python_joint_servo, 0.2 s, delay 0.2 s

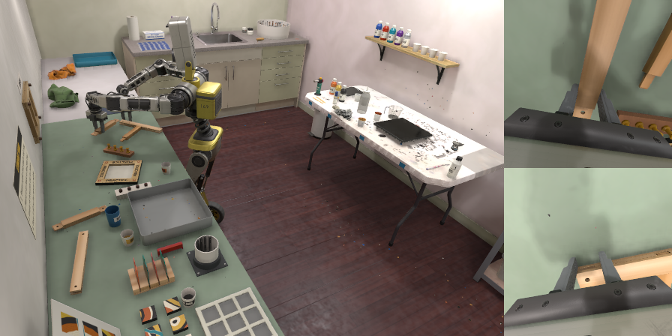R joints 93 15 -118 69 -77 66 -33, 529 -92 15, 0 0 -100, -99 13 0, 40. L joints 93 23 -108 63 99 -77 -59, 565 162 65, 0 1 -100, -99 12 0, 35. Torso joints 436. Base. Camera -621 1812 1097, 12 -82 -56, -98 -19 6
right.servo_j([1.625, 0.263, -2.057, 1.197, -1.337, 1.152, -0.567])
right.gripper.move(0.040)
left.servo_j([1.618, 0.398, -1.877, 1.096, 1.736, -1.337, -1.022])
left.gripper.move(0.035)
torso.move(0.436)
base.move(0.000, 0.000, 0.000)

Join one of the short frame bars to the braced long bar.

right.servo_j([1.625, 0.264, -2.057, 1.198, -1.337, 1.151, -0.567])
left.servo_j([1.517, 0.301, -1.875, 1.010, 1.692, -1.269, -0.993])
left.gripper.move(0.000)
